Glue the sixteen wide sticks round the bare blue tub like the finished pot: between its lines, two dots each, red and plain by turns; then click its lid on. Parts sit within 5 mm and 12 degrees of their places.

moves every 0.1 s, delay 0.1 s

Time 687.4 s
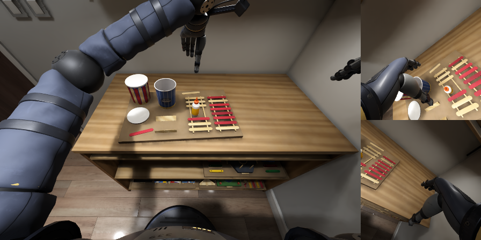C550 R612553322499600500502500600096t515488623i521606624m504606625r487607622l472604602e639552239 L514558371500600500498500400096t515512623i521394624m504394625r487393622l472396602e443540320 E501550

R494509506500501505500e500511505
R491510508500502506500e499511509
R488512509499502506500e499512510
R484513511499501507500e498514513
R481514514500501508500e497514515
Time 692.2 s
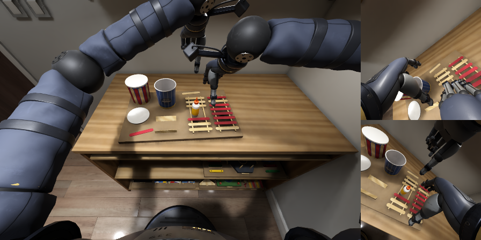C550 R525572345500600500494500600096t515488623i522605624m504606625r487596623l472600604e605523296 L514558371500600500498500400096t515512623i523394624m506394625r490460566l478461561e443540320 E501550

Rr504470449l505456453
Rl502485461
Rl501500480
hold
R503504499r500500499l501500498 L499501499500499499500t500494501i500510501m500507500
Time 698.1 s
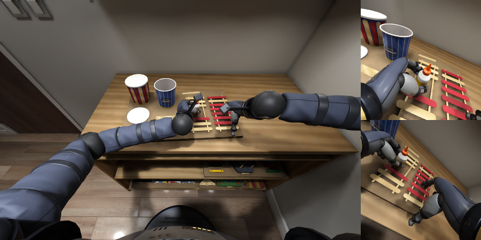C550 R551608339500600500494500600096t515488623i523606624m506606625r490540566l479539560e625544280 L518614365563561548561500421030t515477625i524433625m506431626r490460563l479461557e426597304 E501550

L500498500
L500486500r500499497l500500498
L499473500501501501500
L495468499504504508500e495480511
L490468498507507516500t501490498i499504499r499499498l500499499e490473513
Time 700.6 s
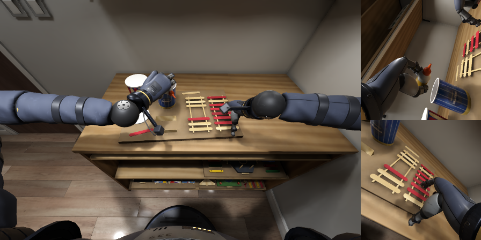C550 R551608339500600500494500600096t515488623i523606624m506606625r490540566l479539560e625544280 L485578360505554584427559467030t516477625i524433625m506431625r490458556l478459551e386548297 E501550

L483498494510518517500
L483497495510518517500
R500500500 L482497495510518516500
L481498495510518516500
L478499495512518515500
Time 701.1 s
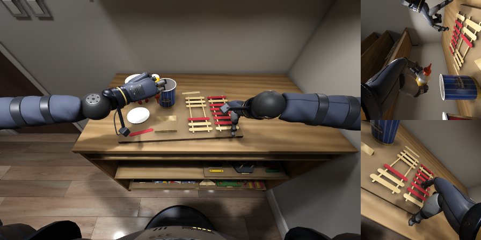C550 R551608339500600500494500600096t515488623i523606624m506606625r490540566l479539560e625544280 L476576357518541589407537501030t516477625i524433625m506431625r490458556l478459551e374545281 E501550

L474500496513517513500
L472503496512514510500
L473504497512512507500
L474503498512511505500
L469503498515513505500e494510480
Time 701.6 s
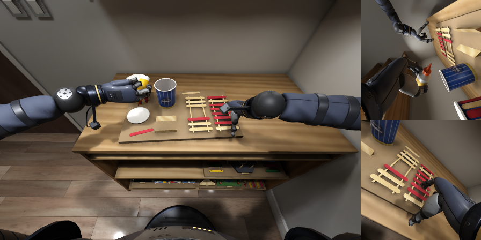C550 R551608339500600500494500600096t515488623i523606624m506606625r490540566l479539560e625544281 L464576355536527589407510535030t516477625i524433625m506431625r490458556l478459551e366557266 E501550

L462504498518515505500e495504482
L457504498521516504500e497504487
L455505498521517503500e498503492
L455506499521517504500e500503499
L457505500520516504500e502504506
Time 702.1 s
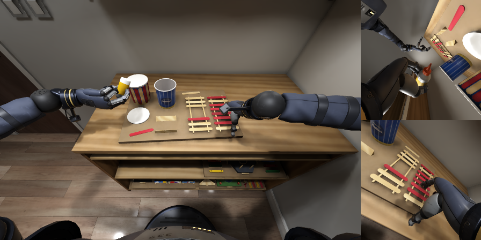C550 R551608339500600500494500600096t515488623i523606624m506606625r490540566l479539560e625544281 L442578353560500580421484560030t516477625i524433625m506431625r490458556l478459551e364560258 E501550

L465504500516513503500
L475503500512510503500
L487502500507506502500
hold
hold
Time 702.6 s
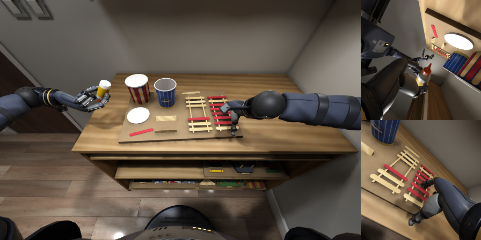C550 R551607339500600500494500600096t515488623i523606624m506606625r490540566l479539560e625544280 L426579352576485563436463568030t516477625i524433625m506431625r490458556l478459551e365562261 E501550

hold
hold
hold
hold
Ri498500500m500487500
Ri495500500m499461491 Lt499490498m500505499r500499499l500499499
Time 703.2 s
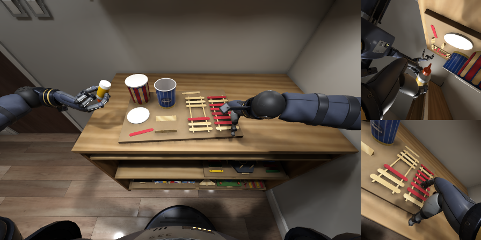C550 R551608339500600500494500600096t515488623i523606624m506606625r490540566l479539560e625544280 L426579352576485563437463568030t516477625i524433625m506431625r490458556l478459551e365562261 E501550

Ri493500500m499445468 L500499500501500500500
Ri494500500m501456454
Ri498500500m501479463 L500500500
Ri499500500m501495482
Rm500499494 L500500500
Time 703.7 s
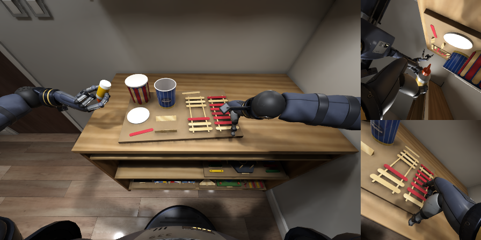C550 R551608339500600500494500600072t515488623i516605624m506544578r490540566l479539560e625544281 L426579352576484563437462568030t515477625i524433625m507431626r490457555l478458550e365562261 E501550

hold
R495500500t500506501i499494501m500500499
R483501500500499500500t500512501i499489501e489495515
R469501500500497500500t500513501i500488501
R457501500500496500500t500511498i500487493
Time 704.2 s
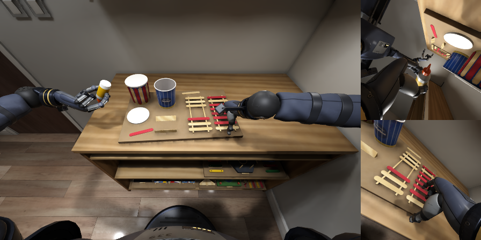C550 R546608339500600500493500600058t515497624i515596625m506543575r490540566l479539560e623543284 L426579352576484563437462568030t515477625i524433625m507431626r490457555l478458550e365562261 E501550

R449502499500495500500t500511491i500487487
R447503499500494500500t501513483i501488484e460499537
R448503499501494500500i502490489e457498534
R448502499501495500500t501511491i502490495e456500531
R448502499501495501500t500510497i501490499e455502527
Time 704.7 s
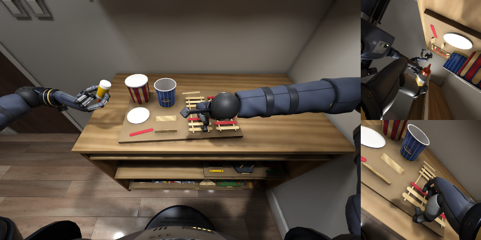C550 R518609339500600501483499599029t517515608i517575608m506543575r490540566l479539560e604543302 L426579352576484563437462568030t515477625i524433625m507431626r490457555l478458550e365563261 E501550

R448503499500495501500t501510499i501490500
R448502499500494500500t500508499i500495500 Lt501490498m499506498
R448502499501494500500t500506500i500496500e454502516
R448502499501495501500t500501500i500499500
R448502499501495501500t500498499i501495498m500500499r500500499l500500499
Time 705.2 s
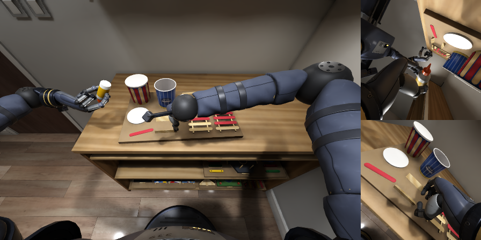C550 R492611339500600501474499597010t517529606i518565608m506543575r490540566l479539560e578544315 L426580352576484563437462568030t515477625i524433625m506431626r490457555l478458550e365562261 E501550

R448502499501495500500t500497500i500499500r500499500
R448503499500495500500t500502499i500498499r499500500e453504504
R451506499500495501500t501509497i501494497m500500498r500500498l501501498
R457516499501495501500t501502500i500500501m500500501r500501500l501500500e464525499 Le500500499
R469525499501496501500t500500501i499503502r500500501e474543497
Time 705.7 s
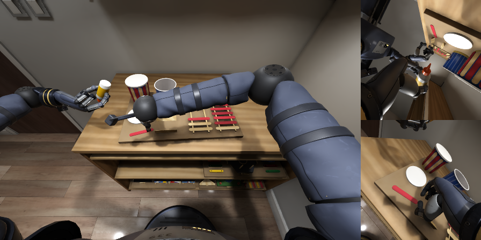C550 R462613338500600501464499593004t517533604i519559605m506543573r490540565l479539558e553547318 L426579352576484563437462568030t515477625i524433625m506431626r490457555l478458550e365562261 E501550

R485527500t500498502i499504502e488543496
R498522500e499530497
R502512500e502514499
Re501503500
hold
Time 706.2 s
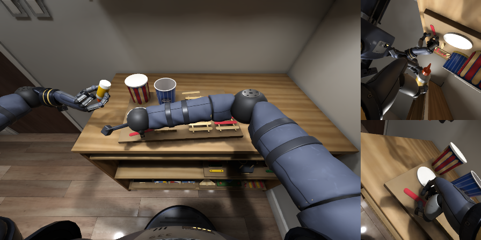C550 R455623338499600502462498592007t518531606i518563608m506543574r490540566l479539559e546564316 L426579352576484563437462568030t515477625i524433625m506431626r490457555l478458550e365562261 E501550

hold
hold
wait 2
R501505500e501507499
R501510500e501515497
R501509499e501515497
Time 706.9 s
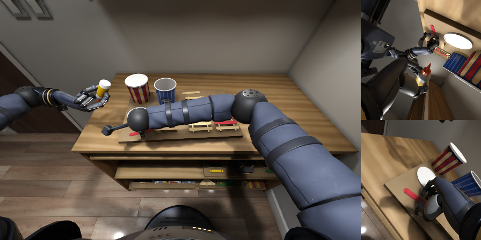C550 R456624338499600502462498592007t518531606i518563608m506543574r490540566l479539559e547565316 L426579352576484563437462568030t515477625i524433625m506431626r490457555l478458550e365562261 E501550

R501505500e501511498
R500502500e500506499
Re500503499
hold
hold
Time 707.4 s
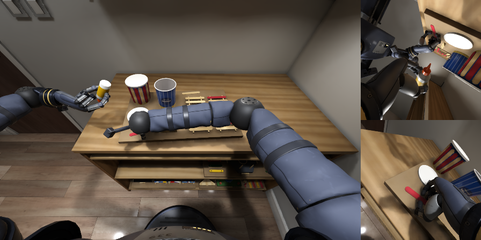C550 R456627338499600502462498592007t518531606i518563608m506543575r490540566l479539559e547570316 L426579352576484562437462568030t515477625i524433625m506431626r490457555l478458550e365563262 E501550

hold
Rt500505500i501495500
hold
hold
Rt500500499i500499499
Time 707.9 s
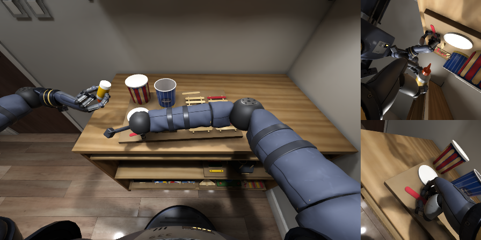C550 R456627338499600502462498592004t518533607i518561608m506543574r490540566l479539559e547570315 L426580352576484563437462568030t515477625i524433625m506431626r490457555l478458550e365563262 E501550

Rt500502498i500497498m500500498r500500498l500500499
Rt500504498i500495498m500500497r500500497l500500497
R500495499m500500497r500500497l501500497e500501500
R501482499m500500497r500500497l501501497e501505499
R507472502i501495498m500500497r500500497
R519469507500502500500m500500497r500500497l500500498
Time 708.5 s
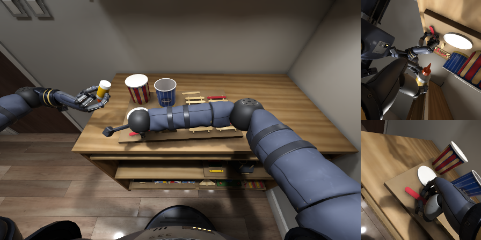C550 R456623338499600502462498592004t517532606i518560608m506543571r490540562l479539556e547571315 L426580352576484563437462568030t515477625i524433625m506431626r490457555l478458550e365563261 E501550

R532476512500504499500m500500497r500500497l500500498
R542489517500506500500 Lt499491498
R547498519500506500500t501505498m500500497r500501498l500501498e542497499
R549500519499506500500e541496497
R549500519499506500500m500500497r500501498e539495495
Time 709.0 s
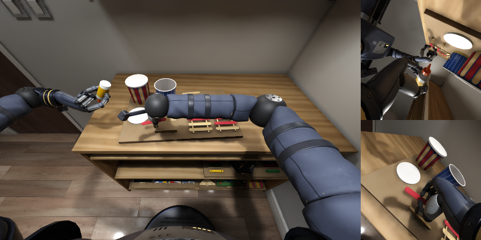C550 R474614345499600502469498595004t518532607i518560608m506543566r490540559l479540553e563567316 L426580352576484562437462568030t515477625i524433625m506431626r490457555l478458550e365563261 E501550

R548500519500507500500m500501498l500501499
R548500518500506499500
R548500519499506499500m500501499r500501499l500501499
R548500519499507500500
R548500519499507500500e532496487
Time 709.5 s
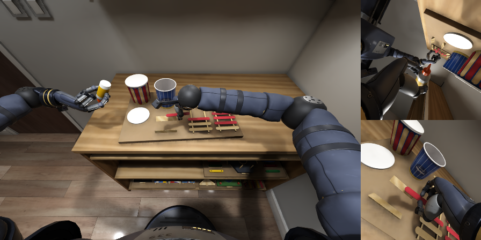C550 R498614354500600502479499598005t518532607i518560608m506544563r490541557l478541551e584566312 L426579352576484562437462568030t515477624i524433625m506431626r490457555l478458550e365563261 E501550

R545504517500506500500r499502499e528496487
R539510515500505499500
R527518510500503499500
R512522505
R502518501
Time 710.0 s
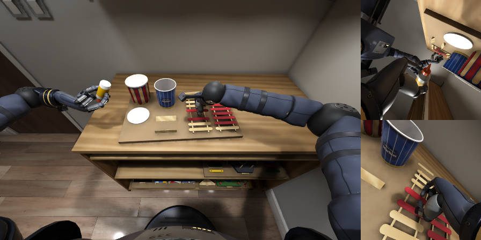C550 R522618364500600500491500600005t518532607i518560608m506545563r490543556l478542551e598566305 L426579352576484562437462568030t515477624i524433625m506431626r490457555l478458550e365563261 E501550

R499508500
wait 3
R500500500
hold
hold
R501502500500498501500
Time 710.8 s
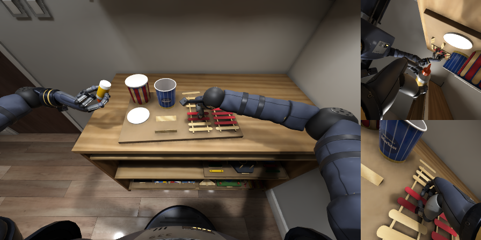C550 R522623364501600501491499600005t518532607i518560608m506545563r490543556l478542551e598569304 L426580352576484563437462568030t515477624i524433625m506431626r490457555l478458550e365563261 E501550

R501504500500497501500
R501505500501497501500 Lt501490499
R501504500501498501500
R500502500
Rt500504498i501497498
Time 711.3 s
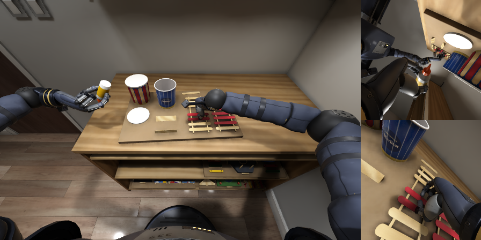C550 R523625364499600501487498599004t518533606i518559608m506545563r490543556l478542551e599570303 L426580352576484563437462568030t515477625i524433625m506431626r490457555l478458550e365563261 E501550

Rt500501500i500499500
R500501500t500499500i500501500
Rt500497501i500502500
Rt500497501i500502500
Rt500498500
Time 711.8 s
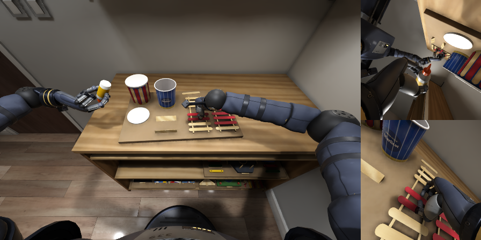C550 R523625365499600501486498599005t518532606i518560608m506545563r490543556l478542551e599570303 L426580352576484563437462568030t515477625i524433625m506431626r490457555l478458550e365563261 E501550

Rt500498500
R500498499
R500494499t500498501
R500484500t500499501i500501500m500500502r500499501l500499501
R500476501t500501500m500499506r500499502
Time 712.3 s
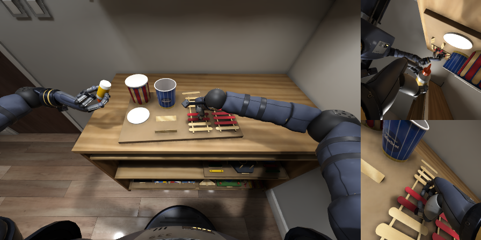C550 R523624364499600501486499599008t518530606i518562608m506545563r490543556l478542551e599570303 L426580352576484563437462568030t515477625i524433625m506431626r490457555l478458550e365563261 E501550

R500474501r500498506l501498505e501484503
R500477500m500500506r500499504l501499503
R500486499m500500506r500499507l501499505
Rl501499504
Ri499500500r500499503l501499504
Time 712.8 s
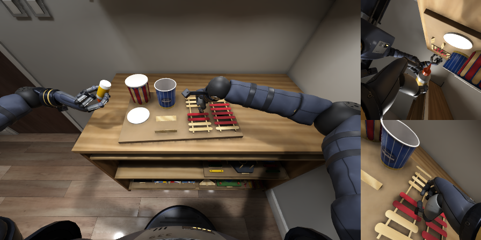C550 R523613364499600501486498599007t518531606i518563608m506544571r490541562l478540556e600563304 L426579352576484563437462568030t515477625i524433625m506431626r490457555l478458550e365563261 E501550

Rm500500501r500500502l500500502
Ri500501500
Rt500497505i499505506m500500505
Rt500486514i499516515m499505523
Rt499471517i500530516m497528543
Rt500467511i503534508m498552542
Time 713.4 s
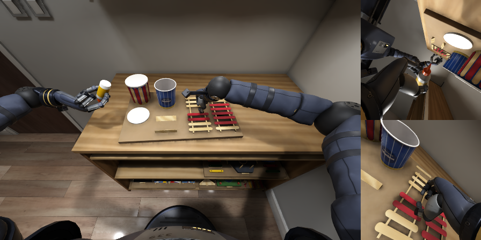C550 R523613364499600501486498599016t518526613i517571617m507543583r490541566l478539560e600563304 L426579352576484563437462568030t515477625i524433625m506431626r490457555l478458550e365563261 E501550

Rt498473502i506523500m499550524
Rt498485499i506510498m503535506 Lt499490498m500505499
Rm503516500
hold
hold
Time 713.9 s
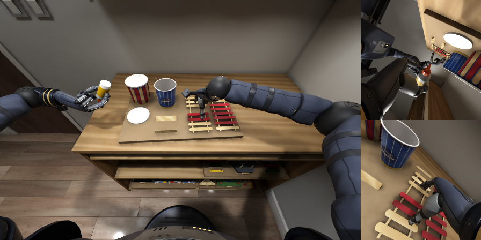C550 R523613364499600501486498599096t516488623i523602626m506604625r490541566l478539560e600563304 L426579352576484563437462568030t515477625i524433625m506431626r490457555l478458550e365563261 E501550

hold
R498486501t500511501i501495500m500492500 L511501499
R495470502t500516501i501491500m500488500 L524503498
R491457502t499514500m500488500 L535504497
R487452502500499499500t499512500i500496498m500488500 L539504497
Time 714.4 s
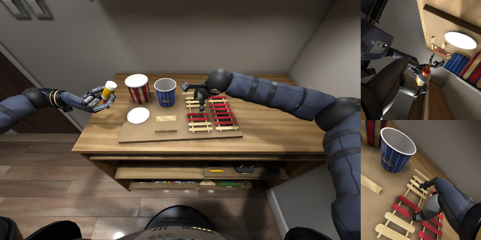C550 R521604365499600501487498599079t516501624i524593627m507596625r490541566l478539560e599561305 L432580352576484563437462568030t514477625i524433625m506431626r490457555l478458550e365563262 E501550

R477453505500497496500t500514500i500493499m500488500e476471515 L534504498t501490498m500506498
R466461507501494493500t500514500i500490499m500488500 L524503498
R456478510503492489500t500512500i500489500m500488500 L511501499
R449494511503490486500t500509500i500488500m500488500 L502500499
R446505511503489485500t500501500i500488500m500490500
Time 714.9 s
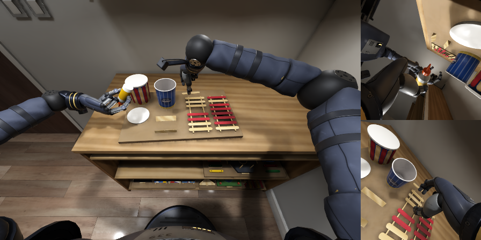C550 R504585369511599504476498597043t515520624i524580625m506577625r490541566l478539560e583548313 L446582351576484563437462568030t515477625i524433625m506431626r490457555l478458550e366565264 E501550

R449509511504489486500t500502500i500495500m500495500e441491509 L500500500
R460509508504491489500t500502500i500495500m500497500
R472506506503494492500t500503500i500499500r500500499
R486503503i500497500r500499500
R496501501501499499500t500503499m500498499
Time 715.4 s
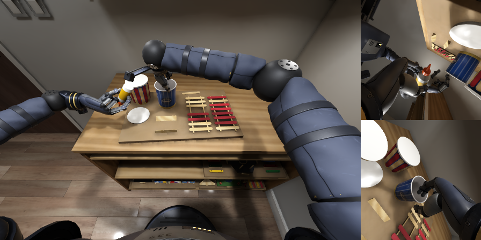C550 R483589374531594512461501592031t515524624i524570625m506569625r490541566l478539560e555544318 L446582351576484563437462568030t515477625i524433625m506431626r490457555l478458550e367565264 E501550

Rt500501500i500499500m499500500
Rm500501500
Rr500501500
Rt500499500
hold
R501500500
hold
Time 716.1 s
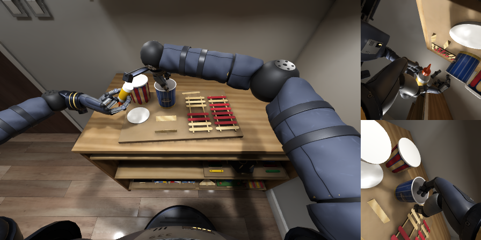C550 R483589374531594513461500592030t515525624i524569625m506569625r490540566l478539560e554545318 L446582351576484563437462568030t515477625i524433625m506431626r490457555l478458550e367565264 E501550

hold
R504511501
R507521503
R508523504
R507519503t500504500i500496500m500496500
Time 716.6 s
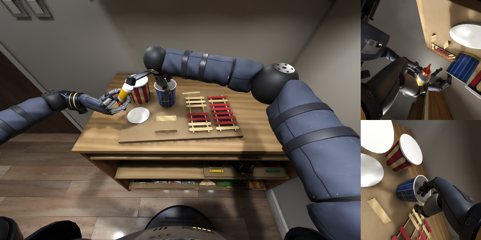C550 R485593375531594513461500592030t515524624i524569625m506569625r490540566l478539560e555547318 L446582351576484562437462568030t515477625i524433625m506431626r490457555l478458550e367565264 E501550

R504511500t500505500i500495500
Ri500495500m500495500
R500500500t500504500i500495500m500495500
Rt500504500i500495500m500495500
Rt500504500i500494500m500495500
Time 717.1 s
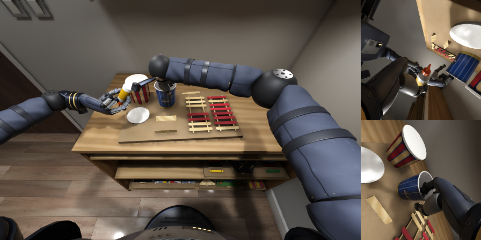C550 R486599375531594513461500592019t515530624i524563626m506564625r490540566l478539560e557550318 L446582351576484562437462568030t515477625i524433625m506431626r490457555l478458550e367565264 E501550

Rt500504500i500494500m500495500
Rt500504500i500494500m500495500
Rt500504500i500494500m500495500
Rt500504500i500495500m500495500
Rt500504500m500495500
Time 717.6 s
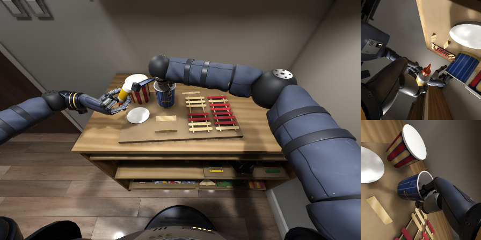C550 R486599375531594513461500592004t515536624i524554626m506556625r490540566l478539560e557550318 L446582351576484563437462568030t515477625i524433625m506431626r490457555l478458550e367565264 E501550

Rt500502499i499497499m500499499
Rt501508497i498495498m499498498r500500498l501500499
Rt501514495i498493497m499495497r500500497l501500497
R501498500t502516494i498493497m499494497r500500497
R501487499500500502500i498492497m500493497r500500497l501500497
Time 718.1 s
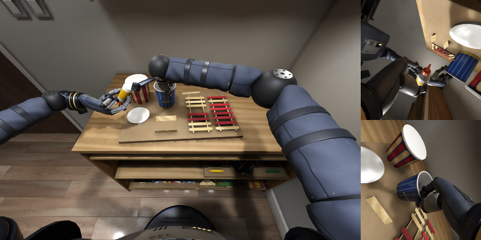C550 R486599375531594513461500592000t515538624i524551626m506553625r490540565l479539559e557550318 L446582351576484563437462568030t515477625i524433625m506431626r490457555l478458550e367565264 E501550

R503477497500501504500r500500497
R507480491500503511500t502514495r500500497l500500498e522495499
R510489486499504518500r500500497l500500498e536503497
R513495484499506522500
R512497484499506522500m499493496r500501497l500501498
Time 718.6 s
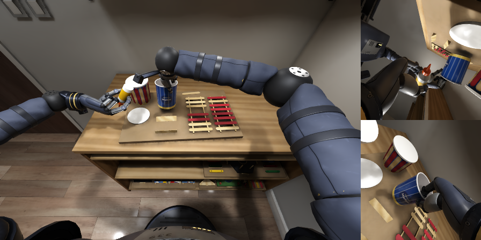C550 R488592372517598512465495593000t515539624i524551626m507553625r490540560l479539554e566549317 L446582351576484562437462568030t515477625i524433625m506431626r490457555l478458550e367565264 E501550

R511498483499506522500
R510499483499506522500
R510501482498506522500r500501499l500501499
R509503482497505522500 Lt502490498
R508506482496505522500e529523483
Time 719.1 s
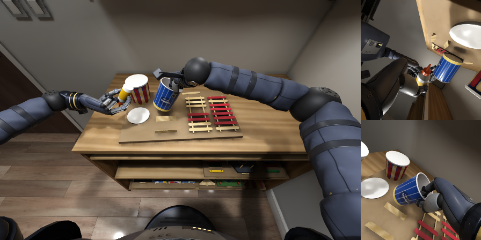C550 R493591363476597510481485597000t515539624i524551626m507553625r490541557l478541552e587560312 L446582351576484562437462568030t515477625i524433625m506431626r490457555l478458550e367565264 E501550

R507508482495505522500r499501499l500501499
R506510481494505521500
R505512481494505521500
R505513481494504522500 Lt499490498
R504514480494504522500
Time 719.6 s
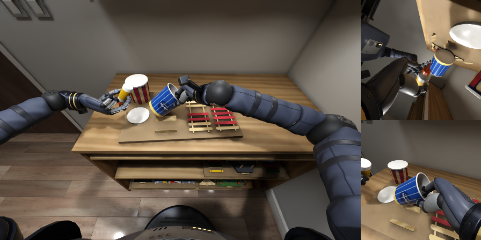C550 R495594353444582507495488599000t515539624i524551626m506553625r490542556l478542551e601575301 L446582351576484562437462568030t517476625i524433625m506431626r490457555l478458550e367565264 E501550

R503514480494504521500
R502514480494504521500e513531469
R502516479495505521500e510532466
R502520480495505519500
R500522485497502512500
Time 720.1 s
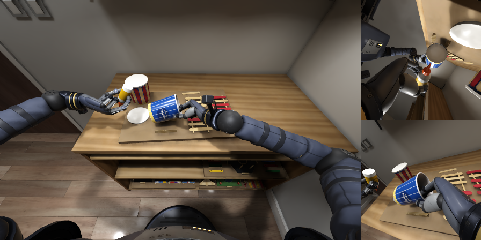C550 R495601341414551505507501600000t515539624i524551626m506553625r490542556l478542551e609592284 L446582351576484562437462568030t516476625i524433625m506431626r490457555l478458550e367565264 E501550

R500521491499501505500
R500513496
R500505499
hold
hold
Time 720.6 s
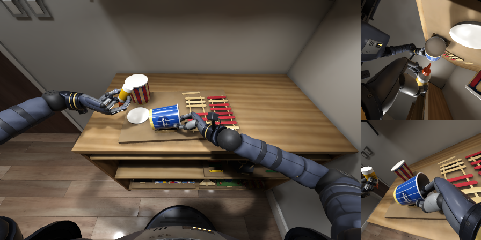C550 R495609337409541507509504599000t515539624i524551626m506553625r490542556l478542551e609601275 L446582351576484562437462568030t516476625i524433625m506431626r490457555l478458550e367565264 E501550

hold
hold
hold
R499502501500500502500
R499504501500501503500
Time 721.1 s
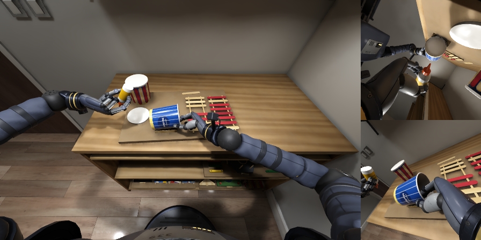C550 R495609337409541506509504600000t515539624i524551626m506553625r490542556l478542551e609601275 L446582351576484563437462568030t516476625i524433625m506431626r490457555l478458550e367565264 E501550

R499505501500501503500
R500505501500501503500t501510497i498493498m499495498
R500503501t500503499i499498499m500498499 Lt499491498
Rt500499500i500501500m500501500
Rt500498500i500502500m500502500
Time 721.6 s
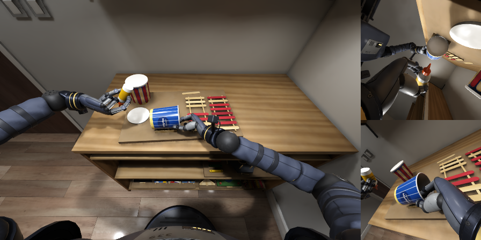C550 R495611338407536508510505599000t515538624i524552626m506553625r490542556l478542551e608604273 L446582351576484563437462568030t515477625i524433625m506431626r490457555l478458550e367565264 E501550

Rt500497500i500504500m500504500
Rt500496500i500505500m500504500
Rt500492500i500514500m500509500r500500503l501498504
Rt500495500i500510499r500499504l500499503
Rr500500505l501498505
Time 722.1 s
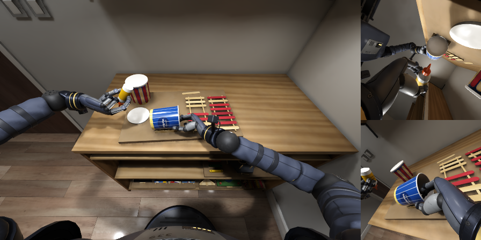C550 R495611338407536508510505599016t515531624i524562626m506561625r490542558l478541553e608604273 L446582351576484563437462568030t515477625i524433625m506431626r490457555l478458550e367565264 E501550

Ri500501500r500500504l500500503
R502500500t500499500m500501500r500500503l500500503
R511499500r500500502l500500502
R521497501500500499500r500500502
R526493504500500494500l501500501
